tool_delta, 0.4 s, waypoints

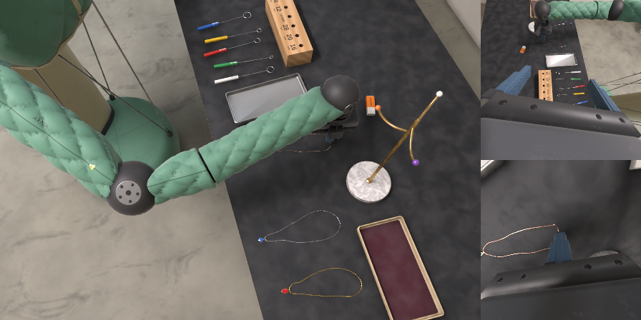R 206 914 460, 7 100 -1, 100 -7 4, 0. L 54 522 893, 2 66 -75, -100 5 1, 110. Camera 940, -4 92 40, 100 5 0

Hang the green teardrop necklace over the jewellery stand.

R501393385466499518500 L500501500500500500500
